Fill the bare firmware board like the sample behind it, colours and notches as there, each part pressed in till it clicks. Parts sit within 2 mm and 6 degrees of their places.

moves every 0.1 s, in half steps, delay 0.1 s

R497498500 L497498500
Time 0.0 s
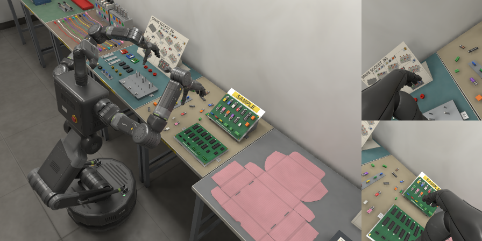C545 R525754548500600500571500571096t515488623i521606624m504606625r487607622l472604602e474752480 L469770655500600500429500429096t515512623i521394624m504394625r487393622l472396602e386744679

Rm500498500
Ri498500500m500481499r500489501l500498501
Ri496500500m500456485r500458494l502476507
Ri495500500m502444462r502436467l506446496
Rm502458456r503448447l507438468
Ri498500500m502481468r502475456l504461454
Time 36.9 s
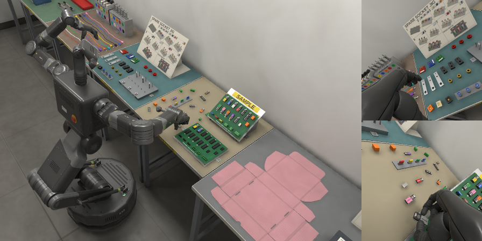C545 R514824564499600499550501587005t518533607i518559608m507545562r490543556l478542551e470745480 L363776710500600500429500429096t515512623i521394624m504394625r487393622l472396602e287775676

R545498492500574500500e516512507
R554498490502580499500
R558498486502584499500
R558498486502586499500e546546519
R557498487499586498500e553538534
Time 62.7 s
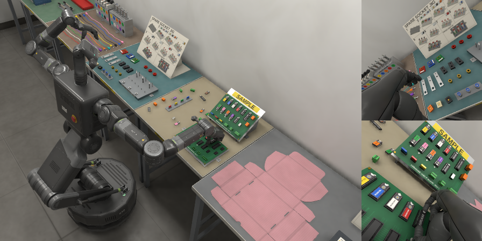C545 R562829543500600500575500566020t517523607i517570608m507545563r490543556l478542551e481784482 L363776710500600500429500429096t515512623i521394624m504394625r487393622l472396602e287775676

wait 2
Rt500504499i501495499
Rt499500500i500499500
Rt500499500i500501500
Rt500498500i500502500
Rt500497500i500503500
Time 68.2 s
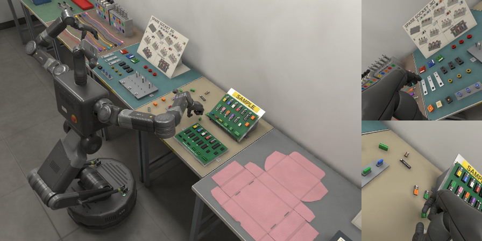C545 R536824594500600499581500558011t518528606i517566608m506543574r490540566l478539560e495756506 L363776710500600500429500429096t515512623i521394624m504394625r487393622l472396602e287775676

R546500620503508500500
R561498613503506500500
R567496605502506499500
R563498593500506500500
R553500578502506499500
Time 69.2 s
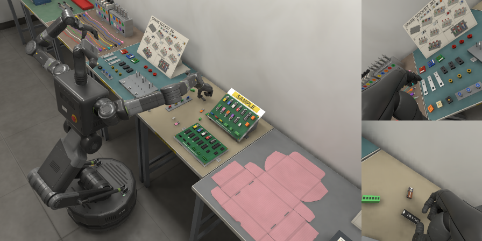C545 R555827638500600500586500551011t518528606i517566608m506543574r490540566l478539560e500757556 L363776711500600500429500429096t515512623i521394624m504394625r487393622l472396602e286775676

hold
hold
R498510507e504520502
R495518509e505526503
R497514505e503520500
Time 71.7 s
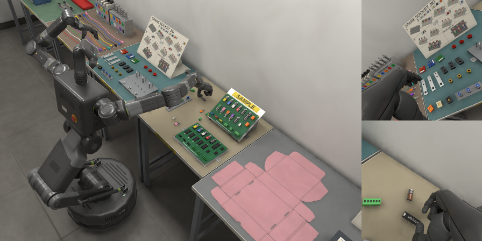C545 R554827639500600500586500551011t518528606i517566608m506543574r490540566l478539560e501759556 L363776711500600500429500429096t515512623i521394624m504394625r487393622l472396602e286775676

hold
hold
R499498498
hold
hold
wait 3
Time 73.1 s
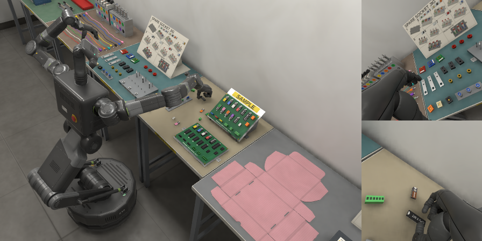C545 R554831640500600500586500551011t518528606i517566608m506543574r490540566l478539560e501760557 L363776711500600500429500429096t515512623i521394624m504394625r487393622l472396602e286775676

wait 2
R500498497
hold
R499494496
R500482497
R500472497
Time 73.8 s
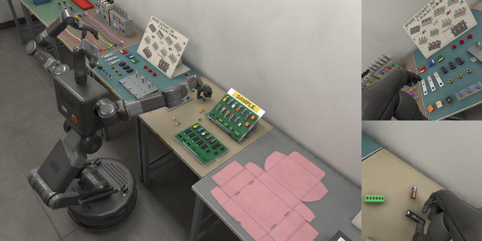C545 R554831639500600500586500551011t518528606i517566608m506543574r490540566l478539560e501760557 L363776711500600500429500429096t515512623i521394624m504394625r487393622l472396602e286775676

R504478489500502500500
R508492481
hold
hold
R500500497
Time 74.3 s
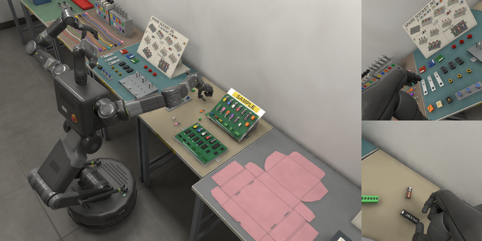C545 R555827637500600500586500550011t518528606i517566608m506543574r490540566l478539560e501759555 L363776711500600500429500429096t515512623i521394624m504394625r487393622l472396602e286775676

hold
hold
R499498498499500498500
hold
R499498498
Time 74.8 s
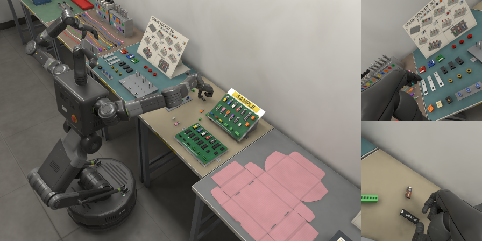C545 R555828637500600500586500551011t518528606i517566608m506543574r490540566l478539560e501759555 L363776711500600500429500429096t515512623i521394624m504394625r487393622l472396602e286775676

hold
hold
R497510505
R493520513
R493518511
hold
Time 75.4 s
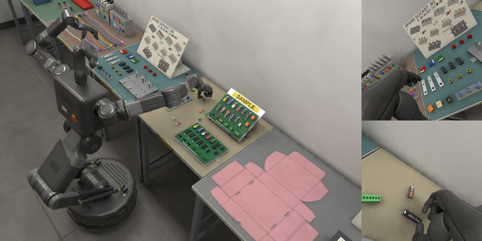C545 R554830639500600499586500551011t518528606i517566608m506543574r490540566l478539560e501760557 L363776711500600500429500429096t515512623i521394624m504394625r487393622l472396602e286775676

hold
hold
R499498498501500502500
hold
hold
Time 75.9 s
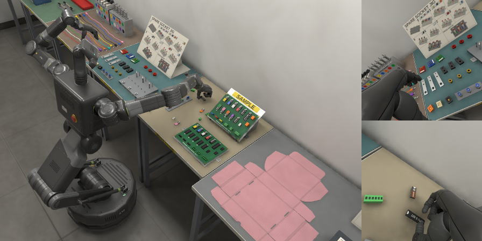C545 R554831639500600500586500551011t518528606i517566608m506543574r490540566l478539560e501760558 L363776711500600500429500429096t515512623i521394624m504394625r487393622l472396602e286775676

R500498497
hold
R500494497
R500482497
R500470497
R502478490
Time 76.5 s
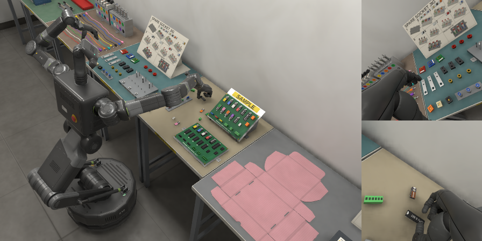C545 R554830639500600500586500551011t518528606i517566608m506543574r490540566l478539560e501760557 L363776711500600500429500429096t515512623i521394624m504394625r487393622l472396602e286775676

R505494483503498500500
R506502485
R504500492
hold
hold
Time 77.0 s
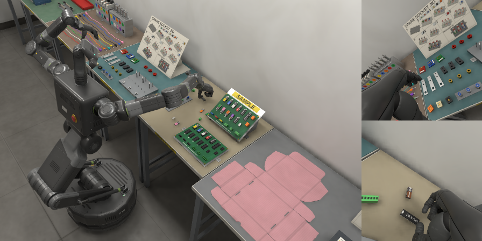C545 R555828637500600501586500551011t518528606i517566608m506543574r490540566l478539560e501759555 L363776711500600500429500429096t515512623i521394624m504394625r487393622l472396602e287775676

hold
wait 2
R495510507
R493522513
R493518511
R497506503
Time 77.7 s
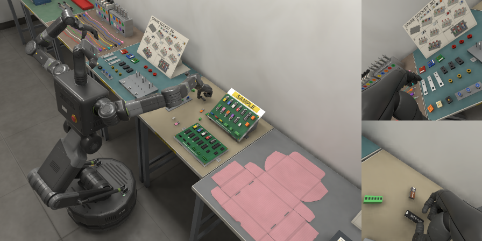C545 R554830639500600501586500551011t518528606i517566608m506543574r490540566l478539560e501760556 L363776711500600500429500429096t515512623i521394624m504394625r487393622l472396602e286775676

hold
hold
hold
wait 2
R500498497498500501500
hold
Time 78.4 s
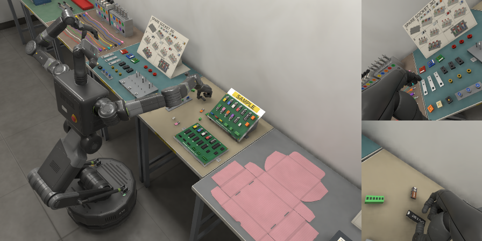C545 R554831640500600501586500551011t518528606i517566608m506543574r490540566l478539560e501760557 L363776711500600500429500429096t515512623i521394624m504394625r487393622l472396602e287775676

R500494497
R499482498
R500470497
R504478489
R509492482499502498500
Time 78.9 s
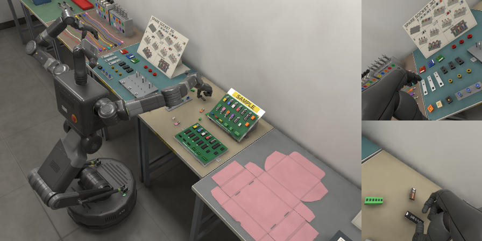C545 R554828639499600500586501551011t518528606i517566608m506543574r490540566l478539560e500759557 L363776711500600500429500429096t515512623i521394624m504394625r487393622l472396602e286775676

R507502484
hold
hold
R500498497
hold
hold
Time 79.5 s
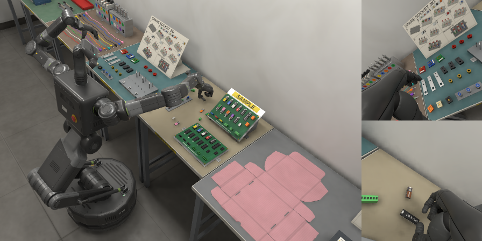C545 R555827637500600499586500551011t518528606i517566608m506543574r490540566l478539560e501759556 L363776711500600500429500429096t515512623i521394624m504394625r487393622l472396602e287775676

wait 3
R495510507
R490520513502500499500
R493518511
hold
hold
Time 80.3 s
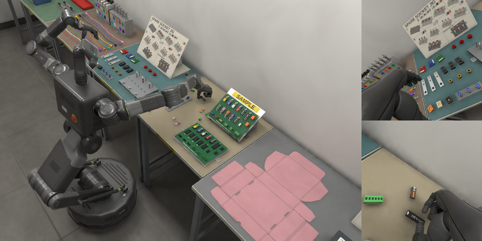C545 R554831639500600500586500551011t518528606i517566608m506543574r490540566l478539560e501760558 L363776711500600500429500429096t515512623i521394624m504394625r487393622l472396602e287775676

hold
hold
R499498498
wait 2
R500496497
R500482497
R500470497501500502500
R502476490501498502500
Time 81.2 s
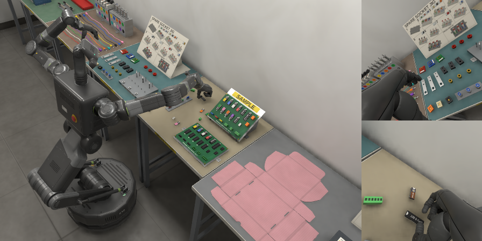C545 R554829639500600500586500551011t518528606i517566608m506543574r490540566l478539560e500759557 L363776711500600500429500429096t515512623i521394624m504394625r487393622l472396602e286775676

R505494483
R505502483
hold
hold
hold
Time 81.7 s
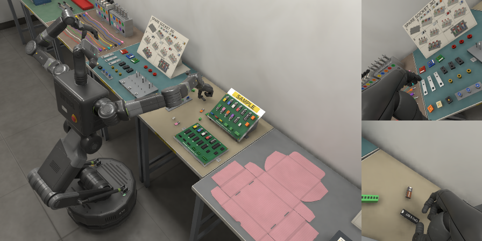C545 R555827637500600500586500551011t518528606i517566608m506543574r490540566l478539560e501759555 L363776711500600500429500429096t515512623i521394624m504394625r487393622l472396602e287775676

R501500494511500507500
R504502492521500514500
R506504488525500515500
R505502491526500513500
R502500493e503504482
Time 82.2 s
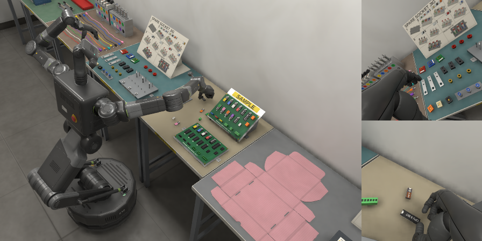C545 R555828637491599514586500551011t518528606i517566608m506543574r490540566l478539560e502761550 L363776711500600500429500429096t515512623i521394624m504394625r487393622l472396602e286775676

hold
hold
hold
hold
R493510511501500502500
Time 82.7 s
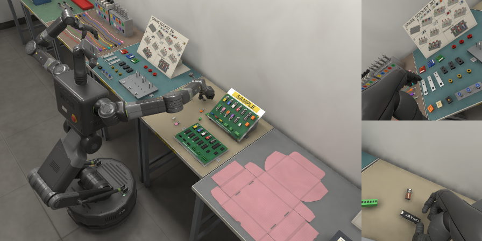C545 R555828636490598518586500551011t518528606i517566608m506543574r490540566l478539560e503762548 L363776711500600500429500429096t515512623i521394624m504394625r487393622l472396602e286775676

R489522524e496498534
R489528524e496496539
R494524515e493492526
R498516504e497496518
R499510498e498498510
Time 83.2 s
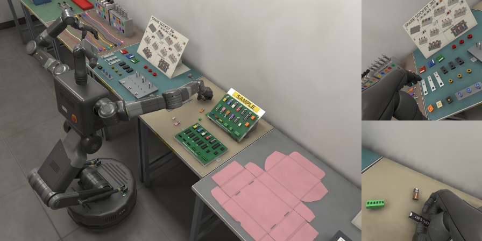C545 R553834641489598518586500551011t518528606i517566608m506543574r490540566l478539560e502761553 L363776711500600500429500429096t515512623i521394624m504394625r487393622l472396602e287775676

Re500500503
hold
hold
Rt500502500i500497500
Rt500504500i501495500
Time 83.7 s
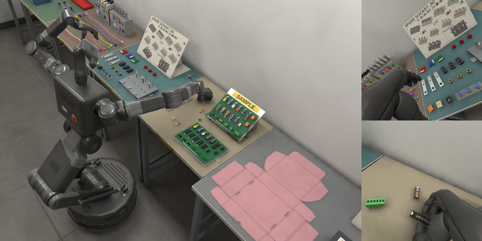C545 R553835641489598518586500551011t518528606i517566608m506543574r490540566l478539560e501761555 L363776711500600500429500429096t515512623i521394624m504394625r487393622l472396602e287775676

Rt500504500i501495500
Rt500503500i501495500
Rt500502500i500495500
Rt500502500i500495500
Rt500499499i500498499l501500499
Rt500503498i501496497m500500498r500500498l501500498
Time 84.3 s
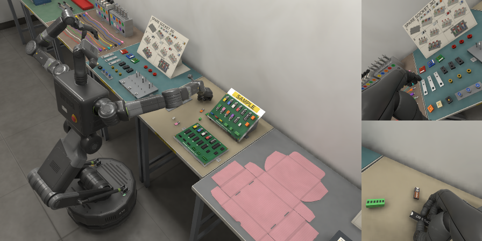C545 R553835641489598518586500551004t518532607i518559609m506543574r490540566l478539560e501761555 L363776711500600500429500429096t515512623i521394624m504394625r487393622l472396602e287775676

Rt501507496i502493495m500500497r500500497l501500497
Rm500500497
Rt501509496i502490495m500500497r500500497l501500497
Ri501490495m500500497r500500497
Rm500500497r500500497l500500498
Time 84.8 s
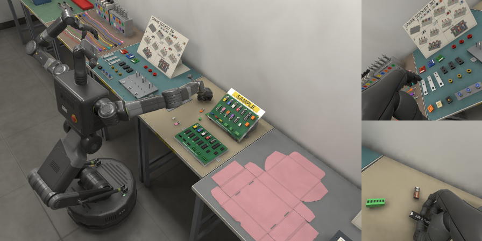C545 R553835641489598518586500551004t518533606i519559608m506544570r490540563l479539556e501761555 L363776711500600500429500429096t515512623i521394624m504394625r487393622l472396602e287775676

Rm500500497r500500497l500500498
hold
Rm500500497r500501497l500501498
R500496497
R500490497m500500497l500501498
R499474496500502500500m500501498r499501498
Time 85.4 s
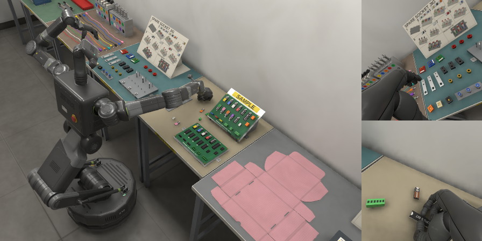C545 R553835641489598518586500551004t518533607i518559609m506544566r491540558l479540553e501761555 L363776711500600500429500429096t515512623i521394624m504394625r487393622l472396602e287775676

R495454491
R484446471500510500500
R468450441500522500500m500501499r500502499l500501499
R453466414500532500500
R445484398500536500500e480440418
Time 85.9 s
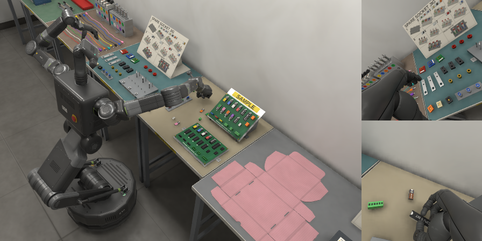C545 R551825635491598519590500544005t518532607i518559608m506545563r490542556l478541551e500752548 L363776711500600500429500429096t515512623i521394624m504394625r487393622l472396602e287775676

R443496392500540500500e482460414
R443500392500540500500
R450500391498540501500
R462500387498542501500
R478500384498544501500
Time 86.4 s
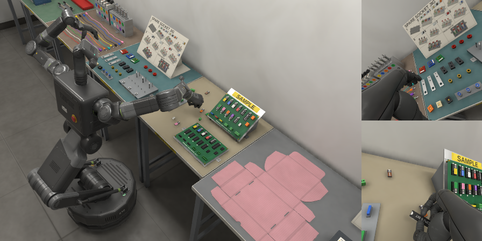C545 R536823606499598521600499508005t518532607i518559608m506545563r490543556l478542551e494742522 L363776711500600500429500429096t515512623i521394624m504394625r487393622l472396602e287775676

R497500382498544501500
R516500384498544501500
R535502387498544501500
R550502390498544501500
R558500394498542501500
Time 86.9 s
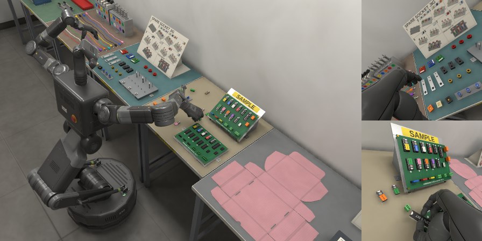C545 R540823577507598521596500470005t518532607i518559608m506545563r490543556l478542551e490748503 L363776710500600500429500429096t515512623i521394624m504394625r487393622l472396602e287775676

R561500397498540501500
R562500396498540501500
R561500397500540500500
R560498400499540498500
R555502406497538500500
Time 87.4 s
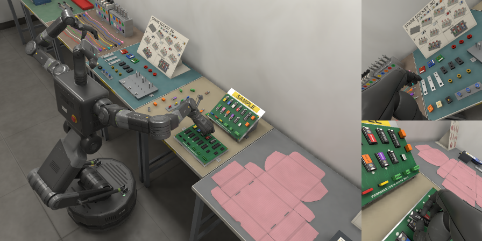C545 R555823551512598518579501439005t518532607i518559608m506545563r490543556l478542551e487756493 L363776710500600500429500429096t515512623i521394624m504394625r487393622l472396602e287775676

R548504420497532500500
R536512440499524498500
R522518464499514498500t499509495
R510520481500508500500
hold
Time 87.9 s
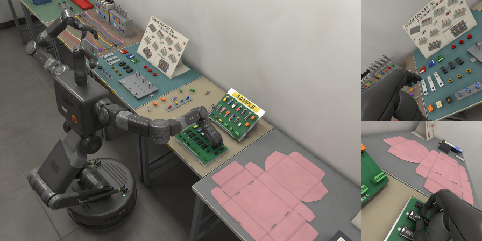C545 R565826535516598514565500424005t518532607i518559608m506545563r490543556l478542551e488758493 L363776710500600500429500429096t515512623i521394624m504394625r487393622l472396602e287775676

hold
hold
R500498500
hold
R501498502
hold
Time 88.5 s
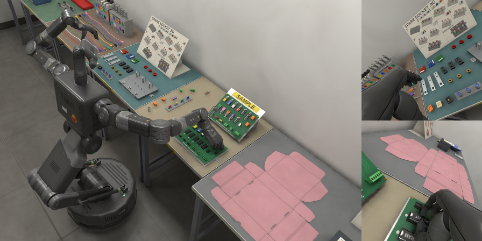C545 R566827534516598514564500423005t517533607i518559609m506545563r490543556l478542551e488758493 L363776710500600500429500429096t515512623i521394624m504394625r487393622l472396602e287775676

hold
hold
R500502500500506500500
R500508500500512500500
R498510501
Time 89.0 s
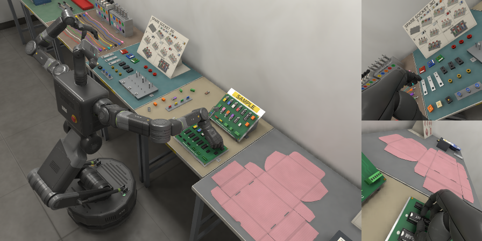C545 R566828535516598513562500421005t517533607i518559609m506545563r490543556l478542551e488758494 L363776710500600500429500429096t515512623i521394624m504394625r487393622l472396602e287775676

R498508501500504500500
R498506501
R500504500
hold
hold
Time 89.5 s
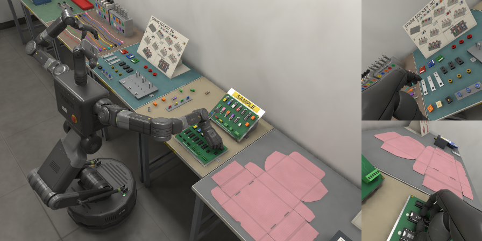C545 R566830535517598513559500419005t517533607i518559609m506545563r490543556l478542551e490757496 L363776710500600500429500429096t515512623i521394624m504394625r487393622l472396602e287775676

R500498500
R500494500
R498490501
R497488500
hold
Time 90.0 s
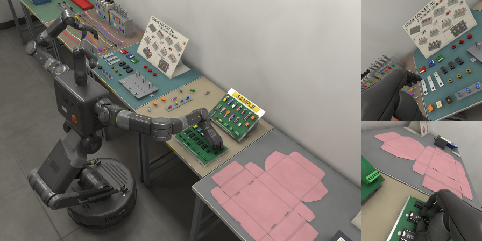C545 R566829535517598513559500419005t517533607i518559609m506545563r490543556l478542551e489757495 L363776710500600500429500429096t515512623i521394624m504394625r487393622l472396602e287775676

hold
hold
R501500502
R501502502500502500500
R500504500
R500506500
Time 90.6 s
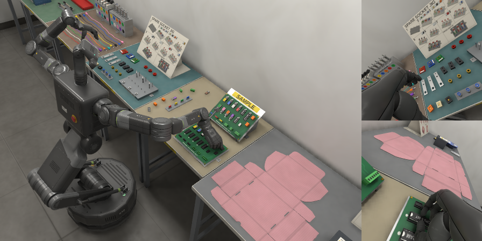C545 R565829535517598513559500419005t517533607i518559609m506545563r490543556l478542551e489757496 L363776710500600500429500429096t515512623i521394624m504394625r487393622l472396602e287775676

R500506500
hold
hold
R498496501
R498494501
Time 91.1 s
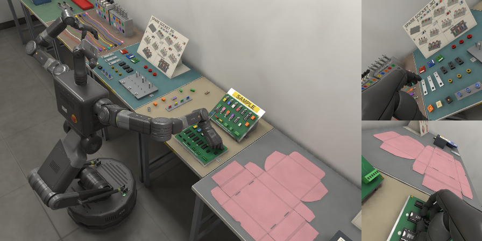C545 R566830535517598513559500419005t517533607i518559609m506545563r490543556l478542551e490757496 L363776710500600500429500429096t515512623i521394624m504394625r487393622l472396602e287775676

R499490498
R499490498
hold
R498496501
hold
hold
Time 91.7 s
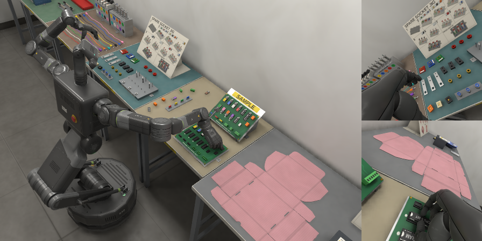C545 R565828534517598513558500419005t517533607i518559609m506545563r490543556l478542551e489757495 L363776710500600500429500429096t515512623i521394624m504394625r487393622l472396602e287775676

hold
R500502500499498498500
R498504501499496498500
R498506501t502508495
R500506500
R500504500
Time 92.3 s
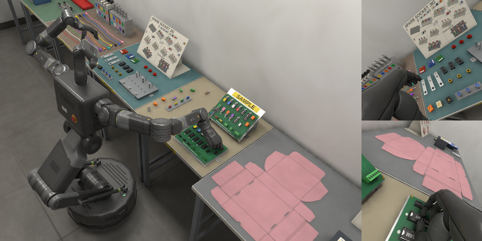C545 R565829535517598513560500420005t517533607i518559609m506545563r490543556l478542551e489758495 L363776710500600500429500429096t515512623i521394624m504394625r487393622l472396602e287775676

R500506500
hold
hold
R499502498
R499498498
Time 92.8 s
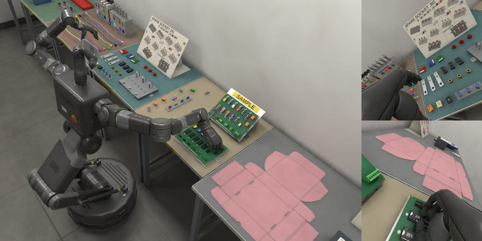C545 R565829535518598512560499420005t518533607i518559608m506545563r490543556l478542551e489758495 L363776710500600500429500429096t515512623i521394624m504394625r487393622l472396602e287775676

R502494499
R502492499e500492503
hold
hold
R500498500
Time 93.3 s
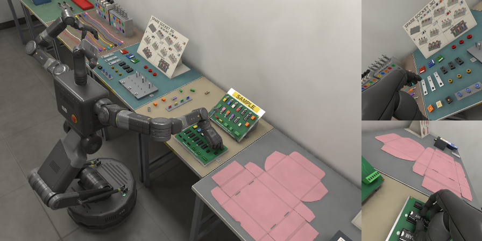C545 R565828534517598512560500420005t518532607i518559609m506545563r490543556l478542551e489757495 L363776710500600500429500429096t515512623i521394624m504394625r487393622l472396602e287775676

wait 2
R499500498498488501500
R499504498498478501500
R499506498500482500500
R498506501
R498504501
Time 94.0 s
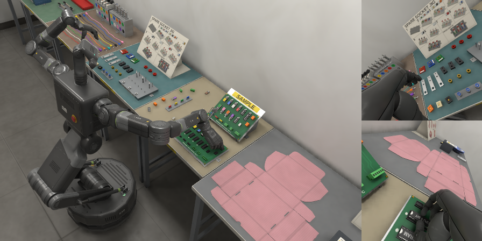C545 R565829534515598514568500426005t518532607i518559609m506545563r490543556l478542551e487760492 L363776710500600500429500429096t515512623i521394624m504394625r487393622l472396602e287775676

R498504501
R500502500
R500502500t499508496
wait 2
R500500500
R500496500
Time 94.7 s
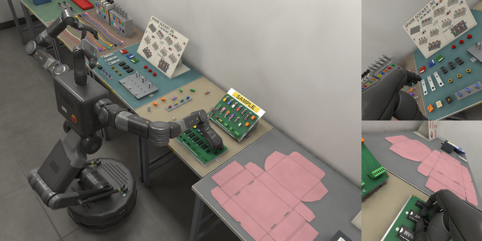C545 R565829534516598514568499427005t518533607i518559609m506545563r490543556l478542551e487760492 L363776710500600500429500429096t515512623i521394624m504394625r487393622l472396602e287775676

R500492500
R502490499
hold
hold
hold
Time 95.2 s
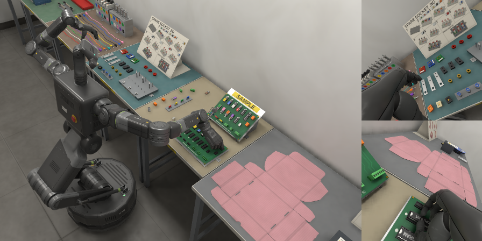C545 R565828534516598514568500427005t517533607i518559609m506545563r490543556l478542551e487760491 L363776710500600500429500429096t515512623i521394624m504394625r487393622l472396602e287775676

R500492500
R500484503
R493476513500496500500
R486472527500488500500
R470480552500476500500
